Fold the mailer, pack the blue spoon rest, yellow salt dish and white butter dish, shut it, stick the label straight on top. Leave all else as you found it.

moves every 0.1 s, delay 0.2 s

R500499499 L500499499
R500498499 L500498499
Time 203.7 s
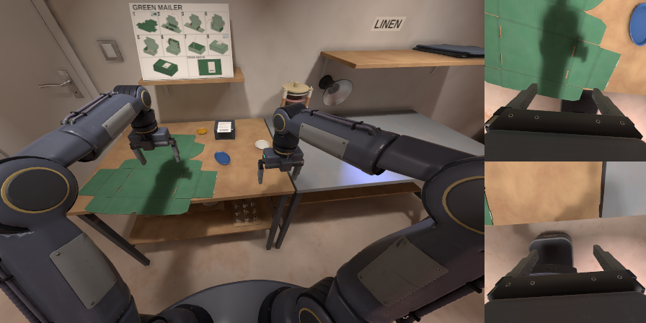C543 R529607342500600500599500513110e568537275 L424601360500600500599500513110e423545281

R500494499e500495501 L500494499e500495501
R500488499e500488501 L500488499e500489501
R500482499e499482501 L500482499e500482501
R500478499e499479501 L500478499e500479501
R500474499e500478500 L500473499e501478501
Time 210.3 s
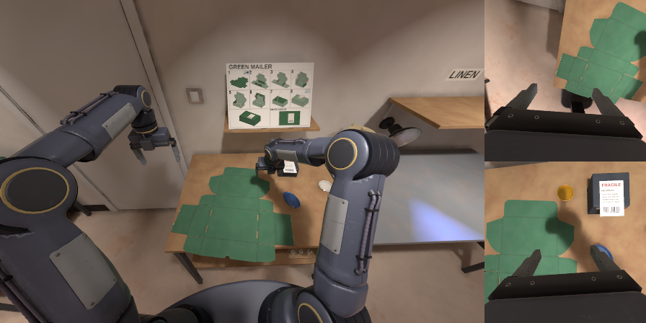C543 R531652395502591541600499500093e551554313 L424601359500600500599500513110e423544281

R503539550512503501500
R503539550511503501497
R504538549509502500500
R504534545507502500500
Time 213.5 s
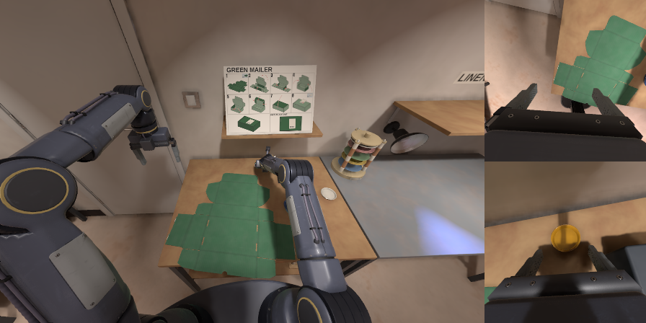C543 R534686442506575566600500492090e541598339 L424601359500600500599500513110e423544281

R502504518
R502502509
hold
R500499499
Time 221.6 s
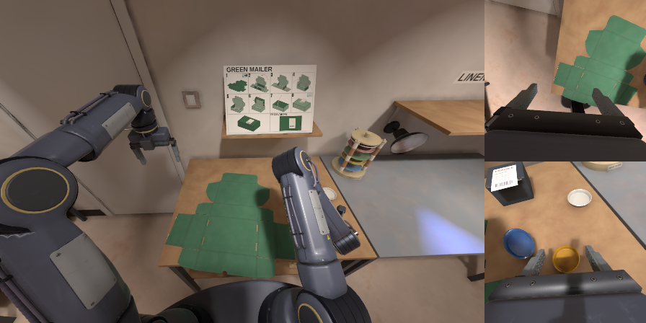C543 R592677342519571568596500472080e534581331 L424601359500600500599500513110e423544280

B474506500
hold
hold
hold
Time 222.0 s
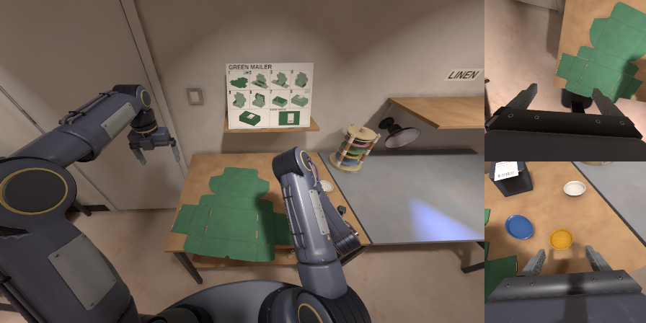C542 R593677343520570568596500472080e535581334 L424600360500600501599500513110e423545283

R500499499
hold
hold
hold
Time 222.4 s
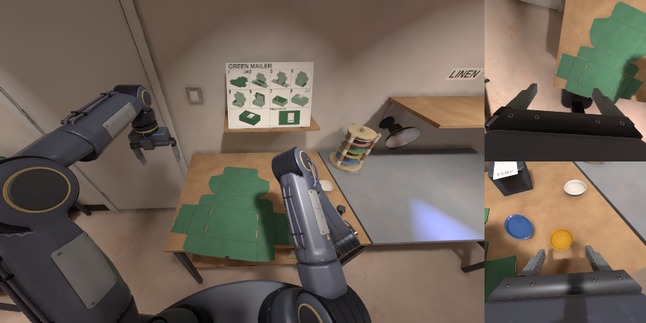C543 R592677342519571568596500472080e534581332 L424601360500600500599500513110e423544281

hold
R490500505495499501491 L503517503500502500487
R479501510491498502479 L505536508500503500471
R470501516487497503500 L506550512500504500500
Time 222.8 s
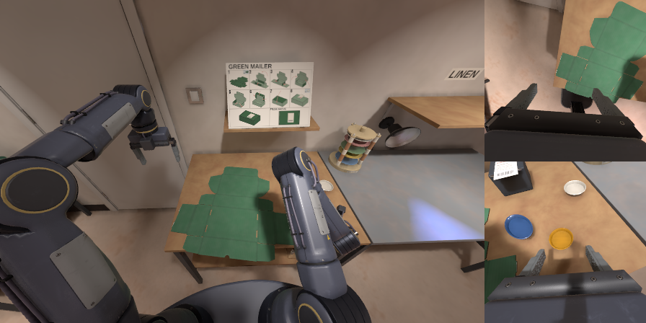C543 R592677343519571568596500472080e534581332 L424601360500600500599500513110e423544281

R467503516485497503471e471471474 L507554513500505500463
R465502518484497503500e479470472 L509555513501505500500
R465502517483497503488e493469474 L509555513501505500476
R467501516484497503500e509469478 L508552513500505500500
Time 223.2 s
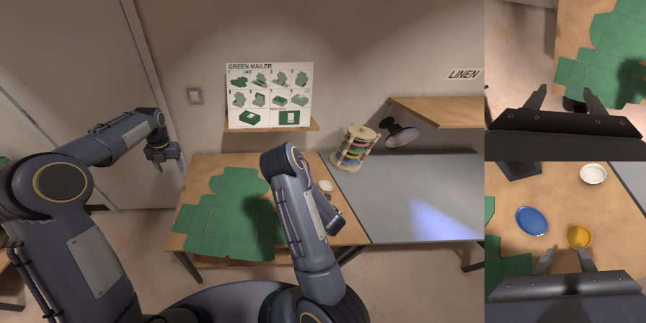C543 R580678349514583554597499476047e524571324 L427622365500600499600500507066e423548287

R470500516485496503488e512477484 L507549512500505500482
R471500516487496503500e493496493 L507547512501504500500
R469500517486497503500e470513499 L507550512501504500500
R467501515484497503488 L508552513500505500484
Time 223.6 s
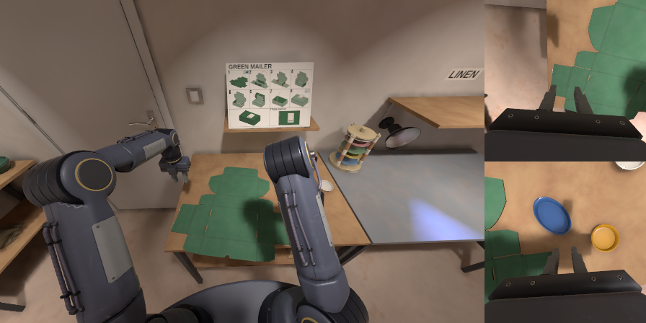C543 R567679356508593535598499482024e524560315 L430643370500600499600500500033e424555296

R466501515483497502500 L508554513500505500500
R468505514483497502488 L508555513501505500488
R470511514485497503500 L507555512501504500500
R477518511488498503500 L506553509501503500495
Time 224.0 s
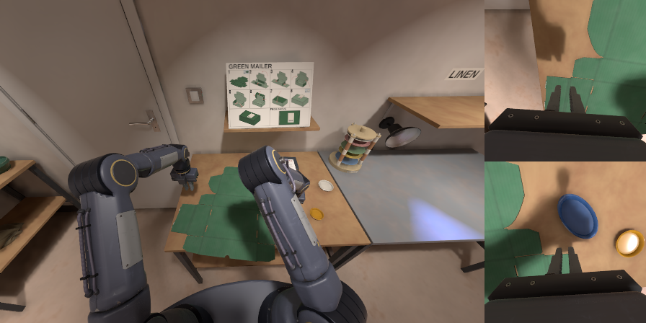C543 R553679363503599515599499487005e510567315 L433665376500600499600500494010e425565307

R486522506493499502500 L504547505500502500500
R494523501 L502537502
R498522500 L501529500
R500515499 L500517499501500500500
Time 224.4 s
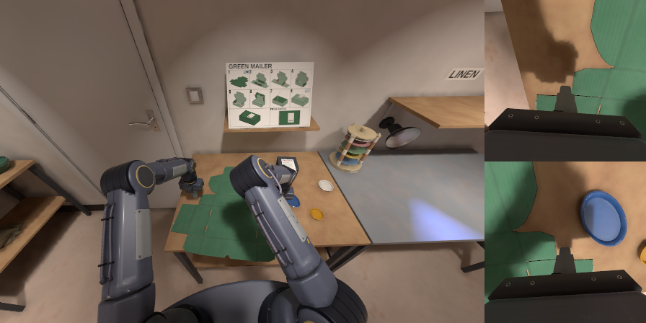C543 R545688367500600499599500489000e505581321 L435688379500600499599500489000e427581318

R501507499 L500507499
hold
hold
R494502499500500498500 L504502498500500501500
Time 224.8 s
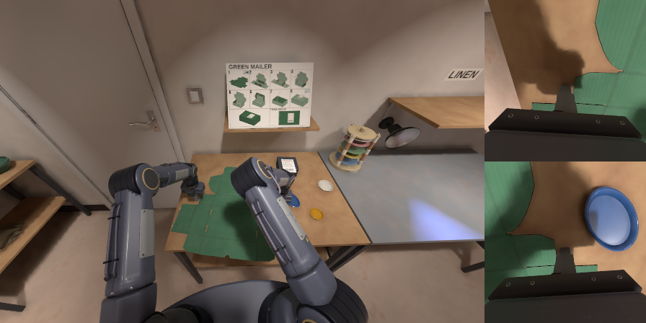C543 R545691368500600500599500489000e505583323 L435691380500600500599500489000e427584319

R489501499500500497500 L508501498500501503500
R487501500 L510500498
R492500500 L509500498
R495496500 L506496498
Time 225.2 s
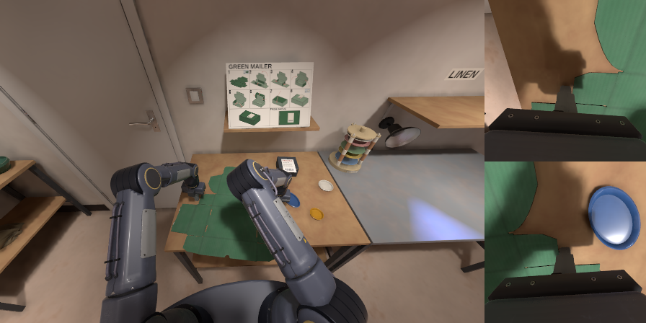C543 R543691368503600500599497489000e502584321 L437691380497600500599503489000e430583319

R496490499 L505490498
R494482500 L507482498
R491477500500500501500 L510476498
R487475501 L514474498
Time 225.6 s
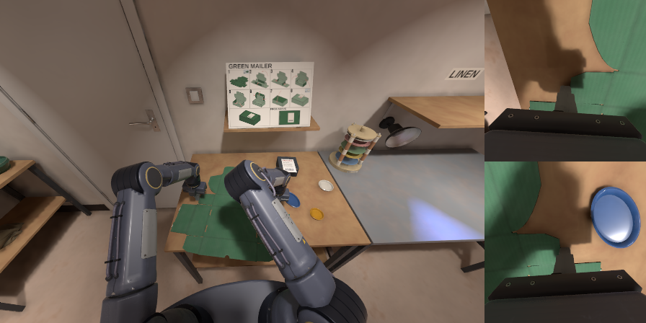C543 R542689367504600499599496489000e501583320 L437689379496600500599504489000e430582318

R486478501 L515477497
R497493500501500503500 L505492499500500497500
R510510498501500504500 L492510500500500496500
R513525498501500504500 L488526500499500496500
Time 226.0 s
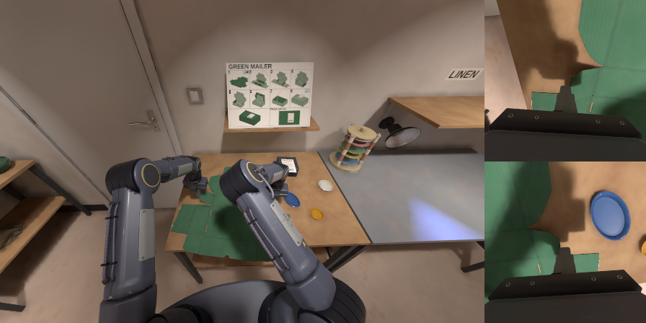C543 R539680368504600499599496489000e499578316 L440680379496600500599504489000e432576316

R508529499501500503500 L493529500499500497500
R500521499500500503500 L501520499500500497500
R495506499500500504500 L505506498500500496500
R491491500501500508500 L509491497500500492500
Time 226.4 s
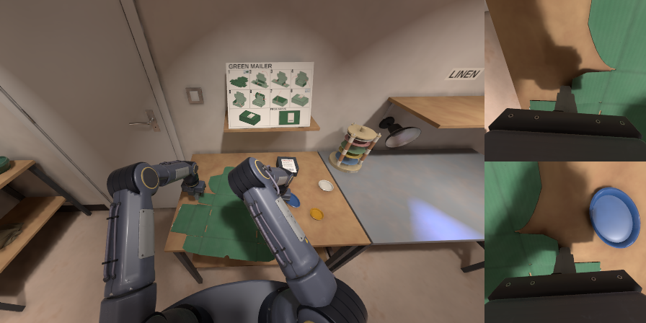C543 R542690367499600500599501489000e504581320 L437690379501600499599499489000e428582318

R488482500502500513500 L512482498499500488500
R482478501502500517500 L518477497498500484500
R476476502502500518500 L525476496498500481500
R469480503502500516500 L531479495498500484500
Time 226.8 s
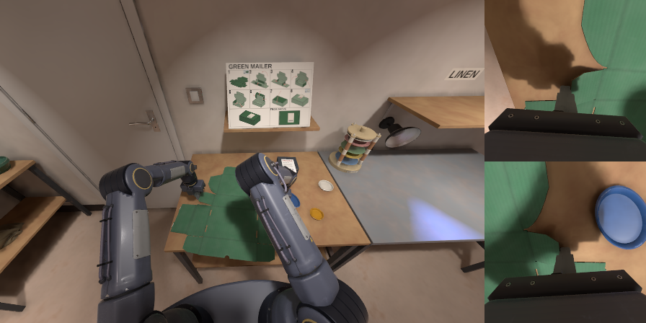C543 R538685368483599502598517489000e511575322 L441685379517599498598483489000e421582316

R464484503502500512500 L537484495499501488500
R463490503501500507500 L538489495499500493500
R462496503500500502500 L539496495500500498500
R464507503500500496500 L536507495500500504500
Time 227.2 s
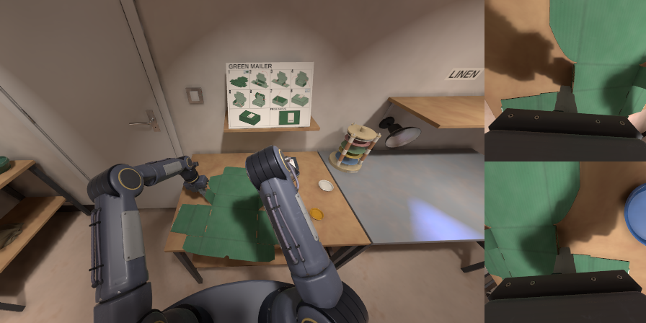C543 R527679369467594504594533489000e514570320 L452679378533594496594467489000e418581315

R466516503499500492500 L534516495501500508500
R474522502499500491500 L526522496501500509500
R483523501499500492500 L518523497501500509500
R492515500500500495500 L509516498
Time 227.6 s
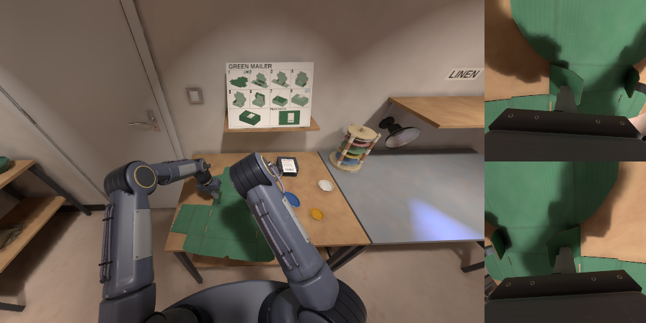C543 R512684371475597502596525489000e502576316 L467684376525597497596474489000e431581318

R497506500 L504506499501500502500
hold
hold
hold
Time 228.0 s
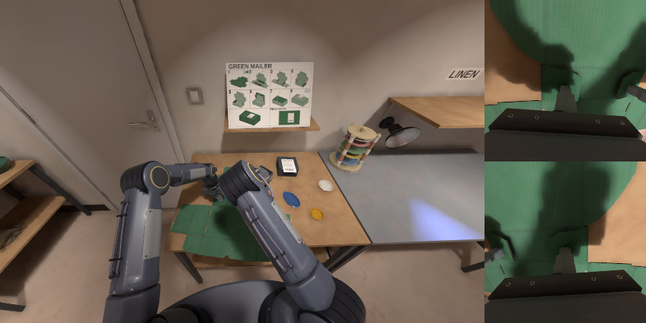C543 R510688371479598502597521489000e498579315 L470688376521598498597479489000e435582320

hold
hold
L500499499
hold
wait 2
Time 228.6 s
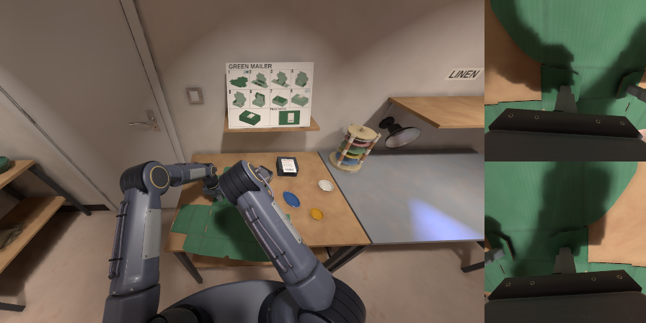C543 R509688371479598502597521489000e498579316 L470688376521598498597479489000e435582319

R501483499 L499482499
R503465498 L498464498
R505452494500500499500 L495450495
R509452488 L490451488500500502500
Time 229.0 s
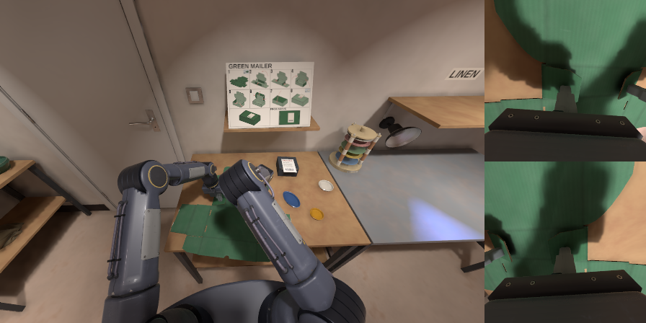C543 R510684371479598502597521489000e498578314 L469684375521598498597479489000e435581318

R517465475499500497500 L480465475500500503500
R526481463499500495500e503475477 L471482463500500505500
R531494454499500494500 L465495455500500505500
R531501453500500494500 L466500454500500505500
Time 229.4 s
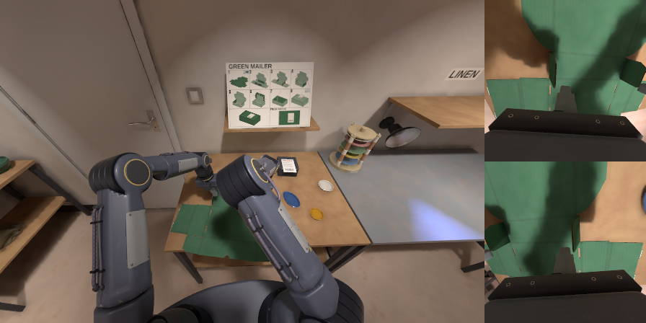C543 R515668364482598502598518489000e499566306 L463667369518598498598482489000e431567310

R532503453499500494500 L465503454500500505500
R532503452499500494500 L465503453501500505500
R532503453499500494500 L465502454501500506500
R531504452500500493500 L465502454500500506500
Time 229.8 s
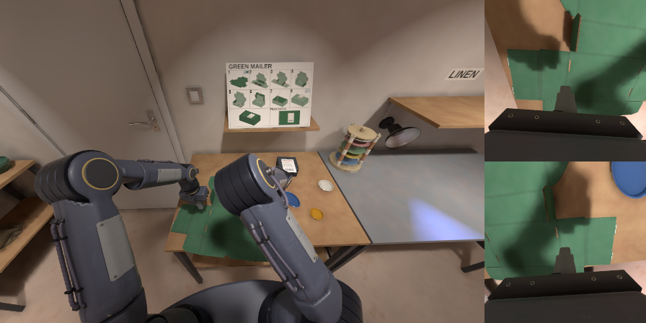C543 R528668345490600501599510489000e500558297 L449668350511599499599489489000e425556299

R527511452501500494500 L466504454500500506500
R519519455503500495500 L467508456500500505500
R509523467504500497500e517493507 L478515469
R502522477504500498500e521494513 L487521482500500502500
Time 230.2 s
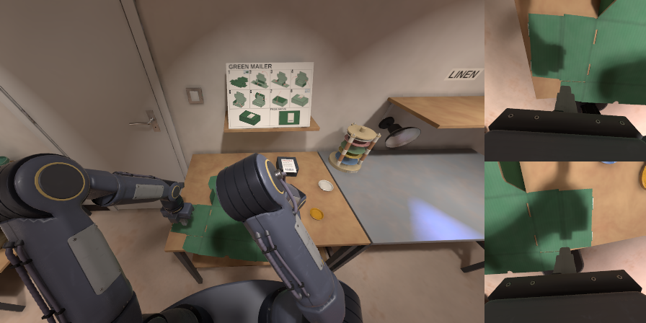C543 R540673324499600503599502489000e503552292 L433670330503600500599498489000e420548285

R498522484504500499500e525496518 L493524490e498511516
R497522483504500499500e520502521 L495525492500500502500e499513518
R497521483504500500500e493516519 L497526495e501515521
R497520484504500499500 L499526498e504516523
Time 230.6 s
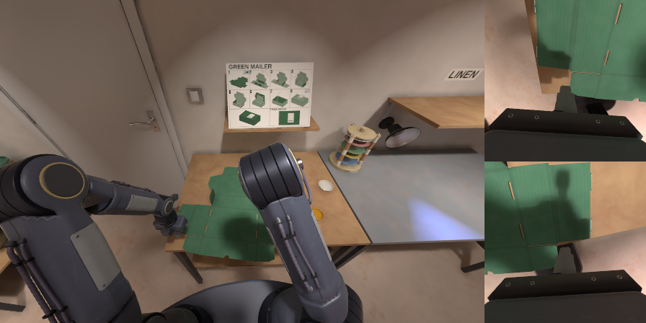C543 R540681317501600508599500489000e511551296 L429678324501600500599499489000e419550288

R498516490504500499500 L500522499e504514519
R499508496 L500511499e502508510
Le501502503
hold
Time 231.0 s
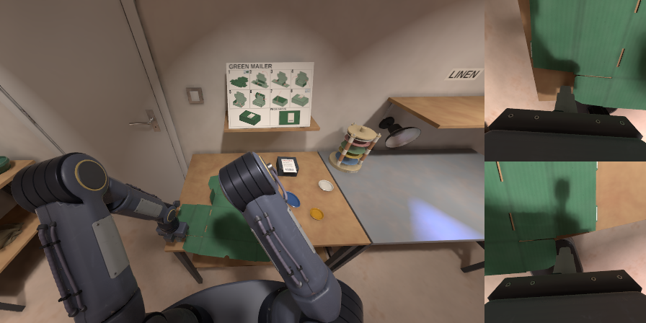C543 R539688312502599513599499489000e501560301 L429688324500600500599500489000e420555296

hold
Re510495504
Re524488508
Re534484511
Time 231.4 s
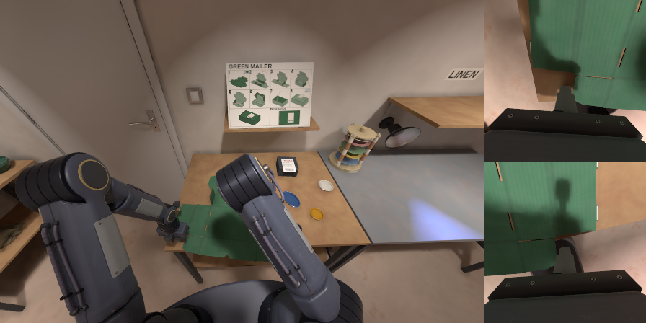C543 R539688312502599513599500489000e501561302 L428688324500600500599500489000e420556297

Re536486510
Re533489509
Re529491508
Re527493507
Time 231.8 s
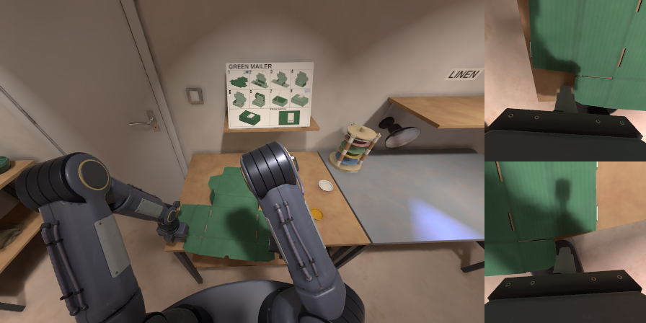C543 R538688312502599513599500489000e514556306 L428688324500600500599500489000e420556297

Re523495505
hold
hold
hold
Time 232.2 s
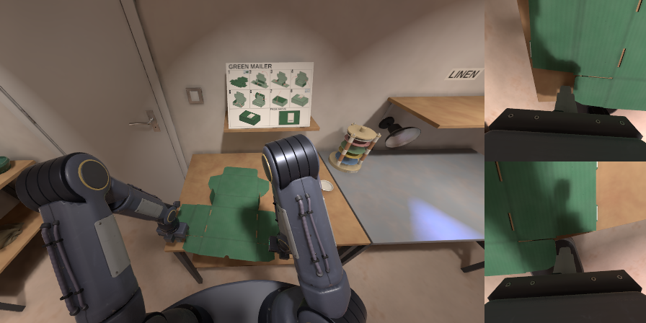C543 R538688312502599513599500489000e523553308 L428688324500600500599500489000e420556297

R499503499496500501500 L501503500
R498507498492500501500 L501506500
R498509499490500501500 L500509500
R499507499492500501500 L500509500
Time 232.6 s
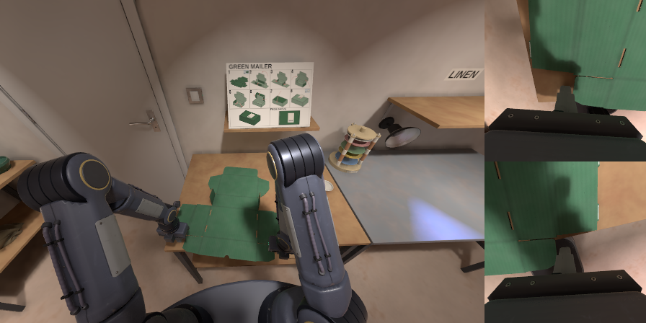C543 R538689312501600510599500489000e524553309 L429689324500600500599500489000e421556297

R499503499495500501500 L500506499
hold
R500500499
hold
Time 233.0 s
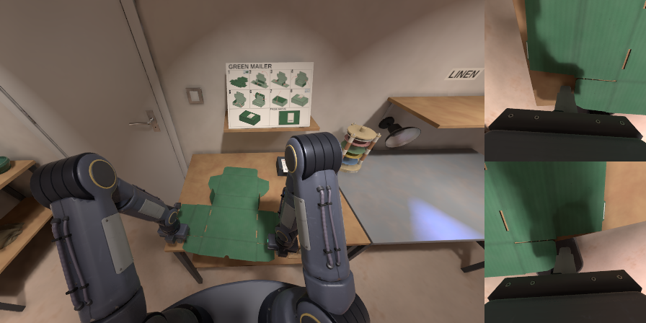C543 R537692312500600500599500489000e535555314 L428691324500600500599500489000e421558300

hold
R500497499 L502501499500500501500
R499496499 L503500499500500502500
R495496500500500499500 L506500499
R491499500500500497500 L508500498500501501500
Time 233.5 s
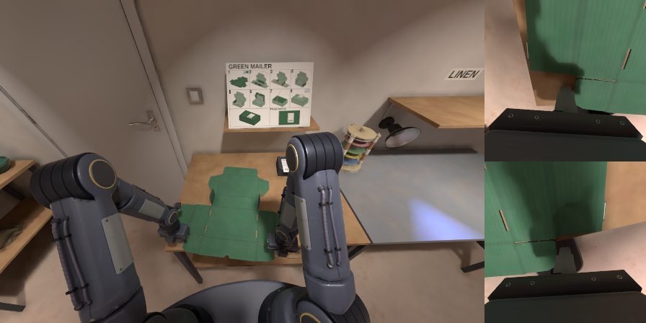C543 R538691312500600500599500489000e536555313 L428691324499600500599501489000e421558300

R493501500 L506500498
R497502499 L504500498
R498502500
R497501500 L504500498
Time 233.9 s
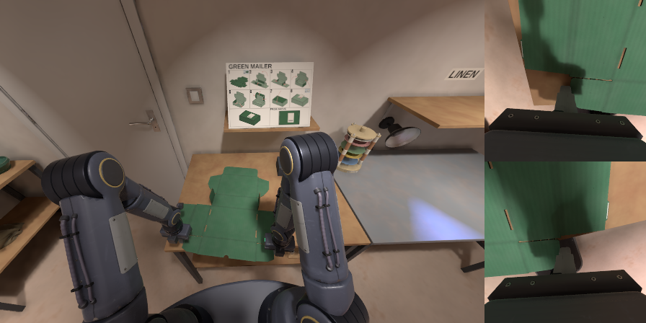C543 R535691312503600500599497489000e531554312 L430691324497600500599503489000e425558301

R497496500 L505496498
R497491500 L505490498
R494483501 L507482499
R492478501 L509478498
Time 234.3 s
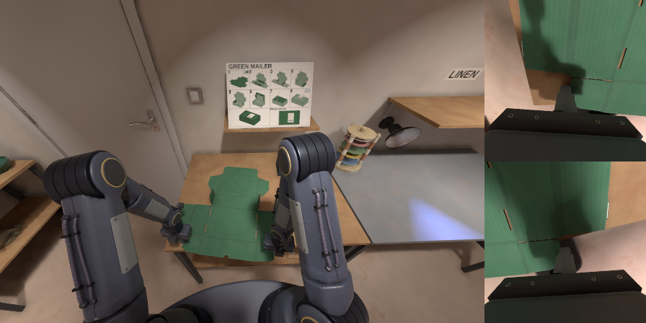C543 R535690311504600499599496488000e532553310 L430690323497600500599503489000e426556299

R488475502 L513475498
R487479501 L514479498
R497494501501500503500 L504494499500500497500
R510511499501500504500 L491511501500500496500
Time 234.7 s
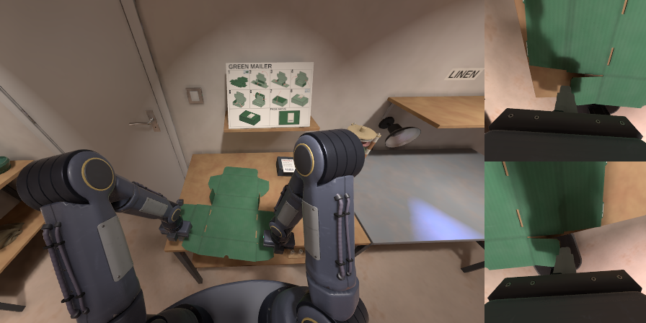C543 R533681312504600499599496489000e539545301 L433681323496600500599504489000e426551292

R514526499500500504500 L487526501500500496500
R508530498500500504500 L492530501500500496500
R500521499501500504500 L501520499500500497500
R495506500501500504500 L506506498500500496500
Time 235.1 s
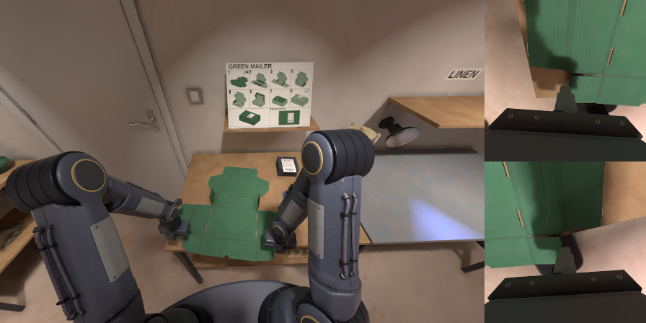C543 R535685312500600499599500489000e540549307 L431685324500600500599500489000e422554295

R491492500501500508500 L510491497499500493500
R488483500502500512500 L512483497498500488500
R482477501502500517500 L518477497498500483500
R477477503502500518500 L523477497498500482500
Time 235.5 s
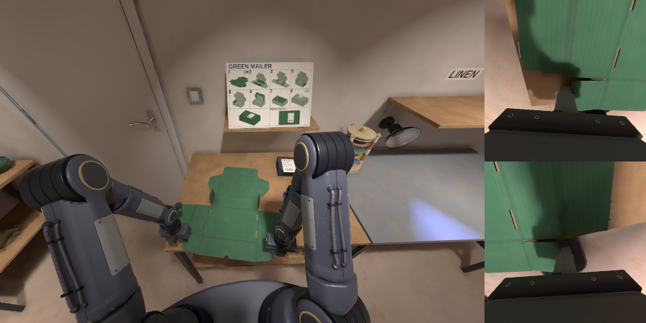C543 R534690311494600500599506489000e542553312 L431690323506600499599494489000e417558297

R470479505503500516500 L531479496499500484500
R466484505502500512500 L536484496499500488500
R463489504 L538489495500500493500
R462497504 L538497495500500498500
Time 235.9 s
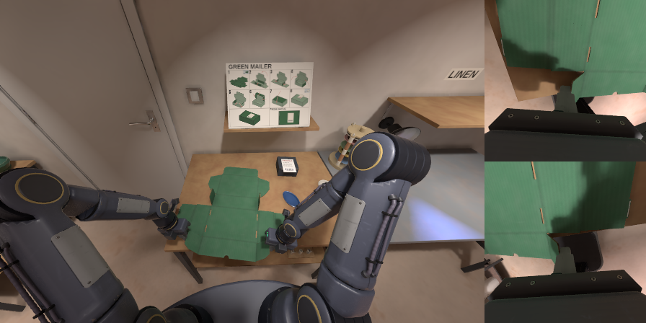C543 R524680313470595503595530489000e568551305 L441680323530595497595470489000e403558287

R462507503500500497500 L537507494500500504500
R466516503500500492500 L533516495501500508500
R475522502499500490500 L526522496501500509500
R483522501499500492500 L517523497501500508500
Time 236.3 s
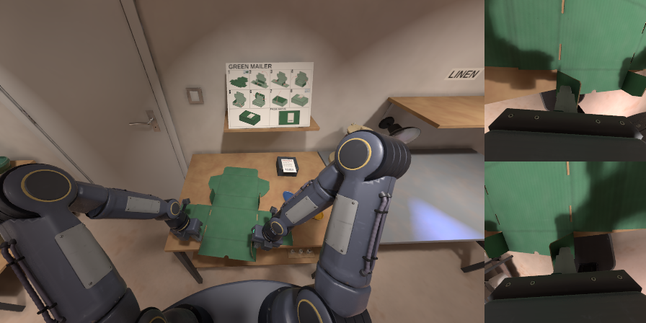C543 R509681315470595503595531489000e547551310 L457680321530595496595470489000e415557295

R492515500500500495500 L509515498501500505500
L503505499
R500500499
hold
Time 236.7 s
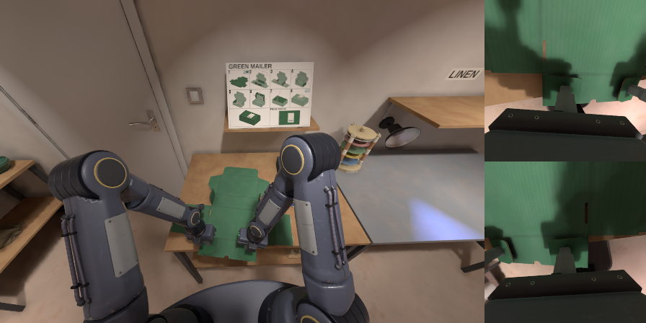C543 R503688315479598502597521489000e531554311 L463688320521598497597479489000e427558302

R500497499 L500497499
R501482499 L500482499
R503465499 L498465500
R508453501500500500500 L493453503500500501500
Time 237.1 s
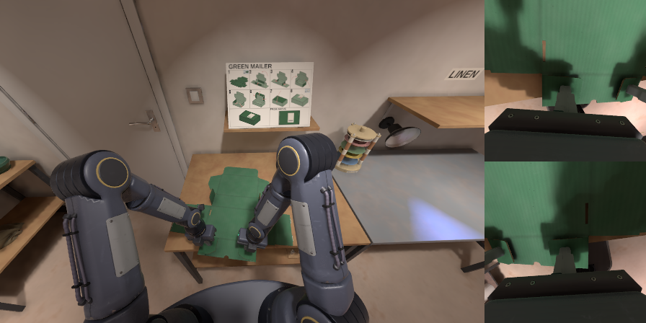C543 R503688315480598502597521489000e531554311 L463688320521598498597479489000e427558301

R516453504499500499500 L487453508500500502500
R532466512499500497500 L474466519500500504500
R546485519499500495500 L461485528500501505500
R553500522499500493500 L453500534500500506500
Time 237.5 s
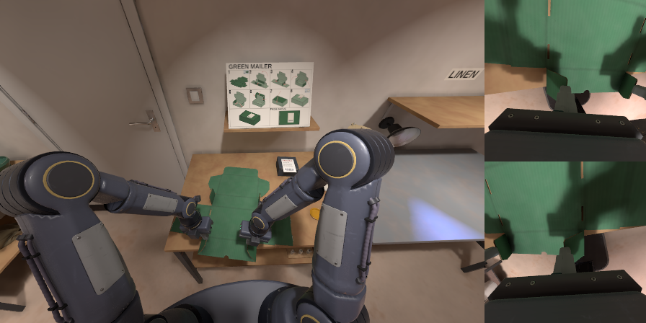C543 R506671316480598502597520489000e548543299 L460671322520598498597480489000e422549288

R556504523499500493500 L451504536501500506500
R555505521500500493500 L453505534501500506500
R555506521500500494500 L454506533501500507500
R554507521500500494500 L454507533501500507500
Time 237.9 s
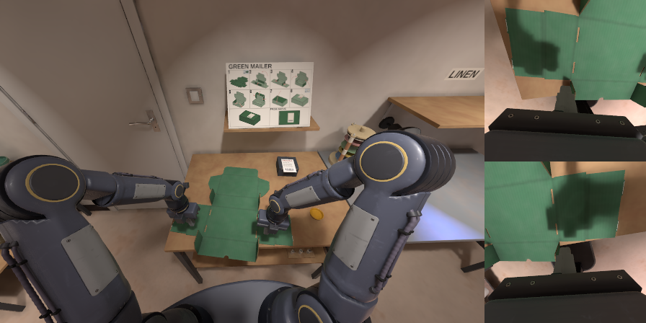C543 R526668325488599501599512489000e561543295 L442668335513599498599487489000e418550288

R554509521499500494500 L454509532501500506500
R549520517500500494500e512515519 L457520527501500505500
R540532511500500496500 L465532520501500504500
R528540504500500497500 L474539511
